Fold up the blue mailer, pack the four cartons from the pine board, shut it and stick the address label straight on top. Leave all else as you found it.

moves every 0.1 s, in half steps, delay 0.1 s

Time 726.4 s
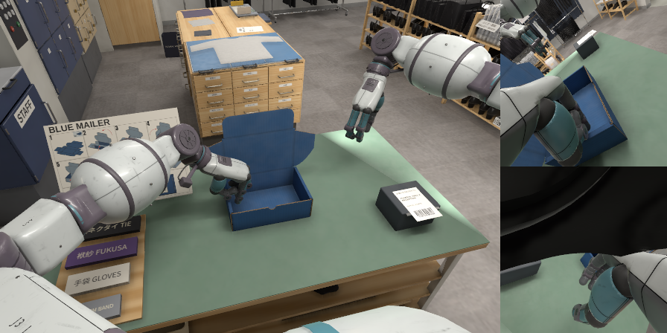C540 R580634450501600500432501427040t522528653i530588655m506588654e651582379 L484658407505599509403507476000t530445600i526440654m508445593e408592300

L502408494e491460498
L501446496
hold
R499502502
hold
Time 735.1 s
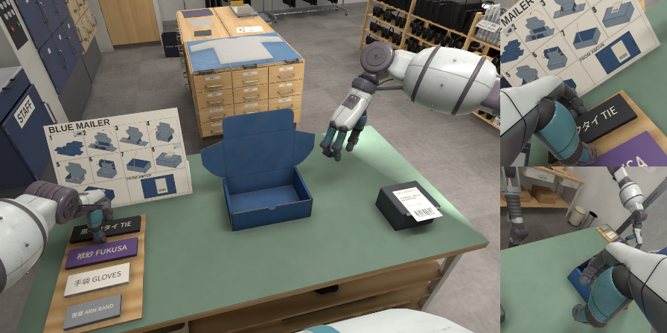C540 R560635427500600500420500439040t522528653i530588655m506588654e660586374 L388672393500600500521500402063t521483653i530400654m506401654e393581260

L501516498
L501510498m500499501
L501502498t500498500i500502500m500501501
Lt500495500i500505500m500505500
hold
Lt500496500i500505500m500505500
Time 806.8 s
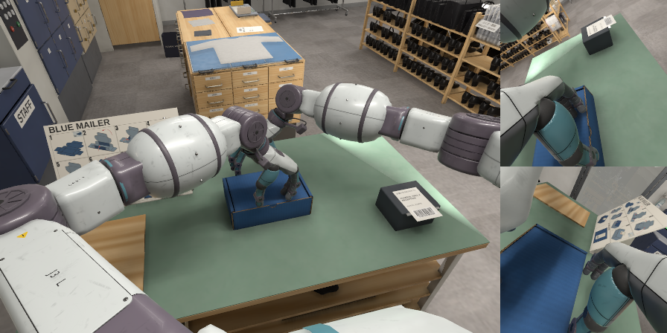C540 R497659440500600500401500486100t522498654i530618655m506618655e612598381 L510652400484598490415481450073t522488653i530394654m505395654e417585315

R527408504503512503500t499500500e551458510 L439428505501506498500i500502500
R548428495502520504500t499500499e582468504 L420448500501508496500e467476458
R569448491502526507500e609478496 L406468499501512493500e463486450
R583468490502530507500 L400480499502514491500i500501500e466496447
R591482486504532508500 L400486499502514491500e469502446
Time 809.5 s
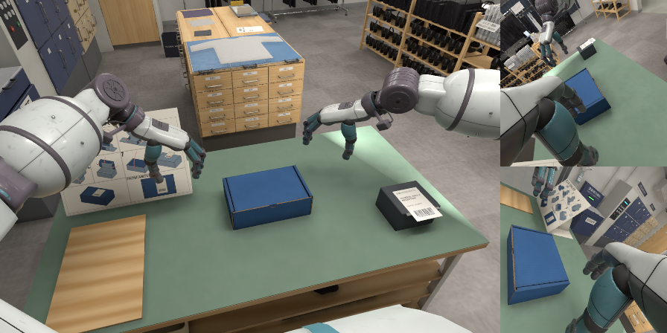C540 R549634432490599513414484548100t522498653i529619655m506617654e680586363 L447631401500600500403500476072t522488653i530395655m505395654e401578290

Rt500491499i493507498m502450449
Rt500493499i495505498m503470451
hold
hold
Ri500501500m500499496
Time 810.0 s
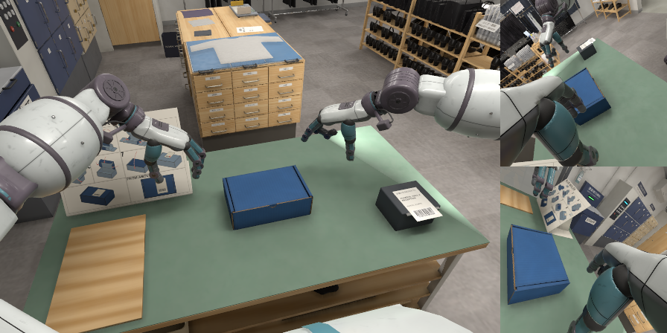C540 R549635433490599513414484548086t521486652i522629653m508555597e681586363 L447631401500600500403500476072t522488653i530395655m505395654e401578290

hold
hold
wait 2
R523502485502510501500t500503501i500491502
R547506471502520504500t500506502i500487502
R560508464503524505500t500509501i500485501 L501498498
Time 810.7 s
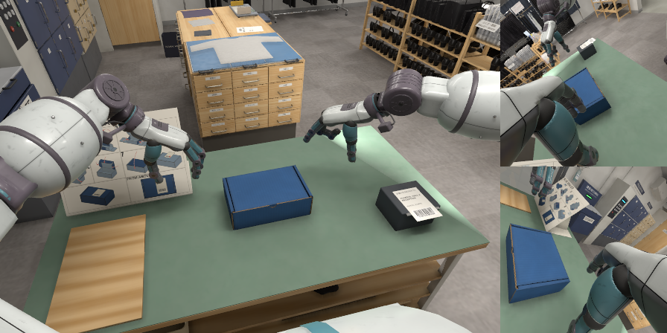C540 R552635431490598514416484552082t521487652i522625654m508554593e682586362 L447631401500600500403500476072t522488653i530395655m505395654e401578290

R560504464503524505500t500511501i500488500
R557506464503524505500t500511500i500490500
R555508464503524505500t500510500i500490500
R555510464502524504500t500510500i500489500
R556506466502524504500t500511500i500489500
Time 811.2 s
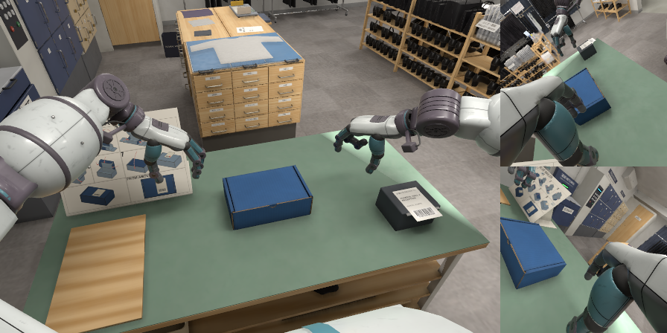C540 R567637422488597520431478569056t522504654i522605655m508554593e697588348 L447631401500600500403500476072t522488653i530395655m505395654e401578290

R557508464502524504500t500510500i500489500
R557508464503524505500t500510499i501489500
R556508466505524504500t500509499i501489500
R556508466503524503500t500510500i500495500
R556508466502524504500t500510500i500496500
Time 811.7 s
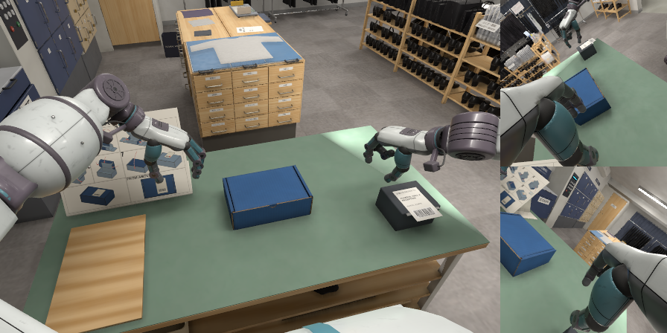C540 R583638413489596525449472581032t522519653i523588655m508554593e709588334 L447631401500600500403500476072t522488653i530395655m505395654e401578290

R556508466502524504500t500510500i500497500
R556508466503524505500t500501500
R555508464503524505500t501508499i502488498m500500498
R555508464503524503500t500501500i500499500m500500501
R555508464503524503500t500504500m500500501
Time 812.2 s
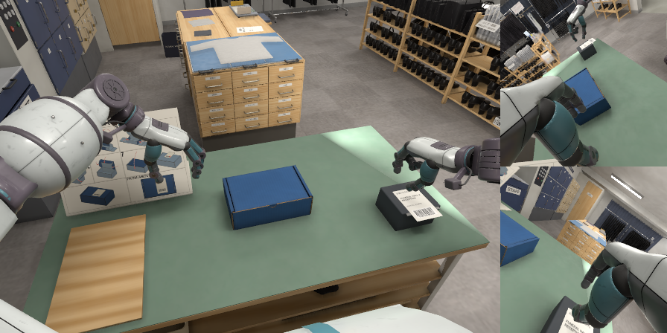C540 R598640403489595530469468590017t522530653i524580654m508554592e718584321 L447631401500600500403500476072t522488653i530395655m505395654e401578290

R556508466502524504500t500503500i500499500m500500501
R554508469502522504500t501513497i502488497m500500496
R532504480502514501500t499501500i499502500m500500499
R512502492i499506501m500500501
Rt499494502
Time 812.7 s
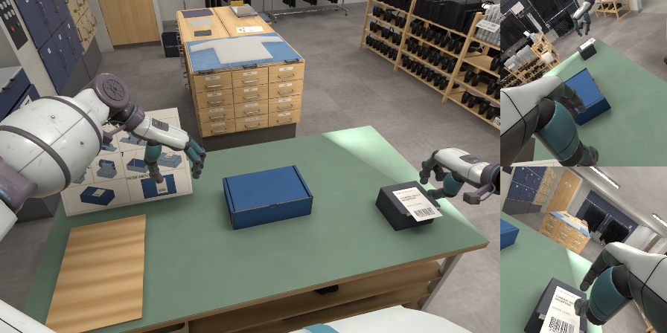C540 R609642396492594534486465593010t522536652i524578653m509554591e724578311 L447630401500600500403500476072t522488653i530395655m505395654e401578290

hold
hold
hold
B496500500
B484500500
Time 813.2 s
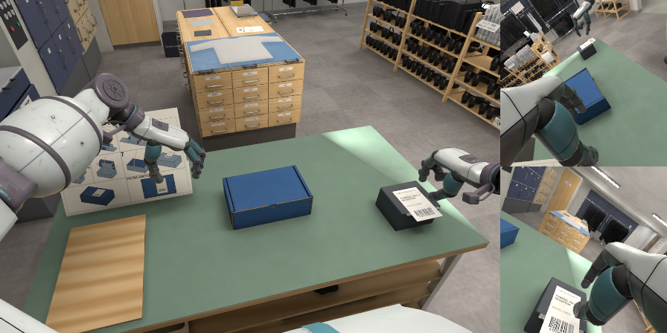C540 R609642396492594534486466593017t521532653i523584655m509554593e724578311 L447631401500600500403500476072t522488653i530395655m505395654e401578290

B471500500
B466500500
B473500500
hold
hold
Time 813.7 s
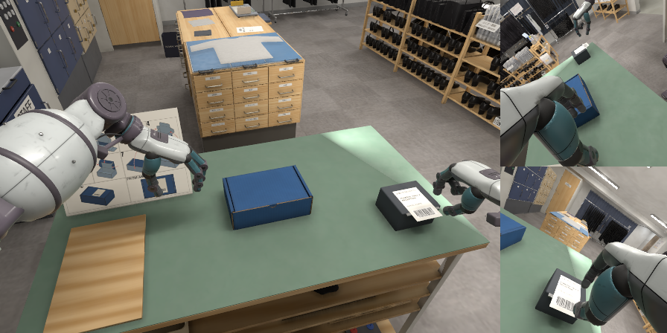C540 R613640381492594534486465593017t521532653i523584655m509554593e727578299 L450629386499600501403500476072t522488653i530395655m505395654e404578278

hold
hold
hold
hold
hold
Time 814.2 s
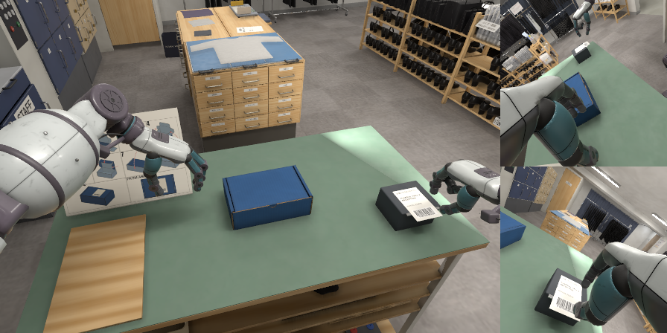C540 R612642384492594533486466593017t521532653i523584655m509554593e727579299 L449631389500600500403500476072t522488653i530395655m505395654e404578278

hold
hold
hold
R502528501504498501500
R502556504509498502500
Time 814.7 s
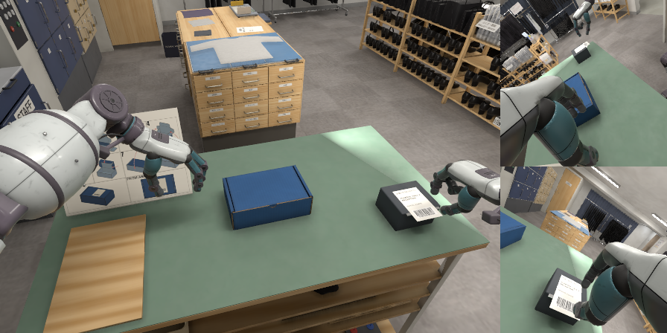C540 R612642385492594534486465593017t521532653i523584655m509554593e727579299 L449631389500600500403500476072t522488653i530395655m505395654e404578278

R502562504509498502500
R501548506509498502500
R497540503
R499538502504500501500t500503500i500499500
R499524504509502502500t500507500i500496500
